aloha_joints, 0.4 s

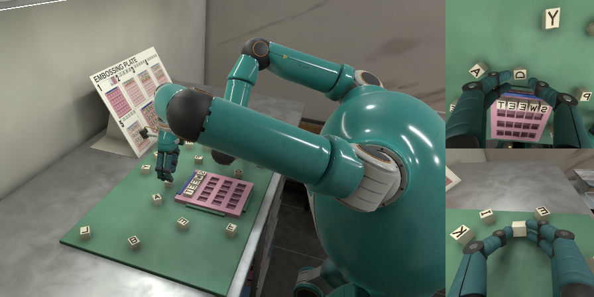R joints 132 20 -126 101 103 -100 -94, 424 -178 34, 11 -88 -46, -99 -13 1, 19, tips 0 -19 145, 12 17 147, -12 17 146. L joints 126 46 -103 86 -69 72 -25, 543 75 63, 1 0 -100, 9 -100 0, 27, tips 0 23 146, 12 -22 147, -12 -22 147. Torso joints 420. Base. Camera 160 813 635, 25 -82 -51, -94 -33 6
[2.200, 0.807, -1.793, 1.502, -1.201, 1.249, -0.433, 0.22, 0.000, 0.023, 0.146, 0.012, -0.022, 0.147, -0.012, -0.022, 0.147, 2.310, 0.341, -2.195, 1.761, 1.804, -1.748, -1.637, 0.15, 0.000, -0.019, 0.145, 0.012, 0.017, 0.147, -0.012, 0.017, 0.146, 0.420, 0.000, 0.000, 0.000]

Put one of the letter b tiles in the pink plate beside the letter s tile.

[2.200, 0.807, -1.793, 1.502, -1.201, 1.249, -0.433, 0.22, 0.000, 0.022, 0.146, 0.012, -0.022, 0.147, -0.012, -0.022, 0.147, 2.310, 0.341, -2.195, 1.761, 1.804, -1.748, -1.636, 0.21, 0.000, -0.023, 0.145, 0.012, 0.022, 0.147, -0.012, 0.022, 0.146, 0.420, 0.000, 0.000, 0.000]
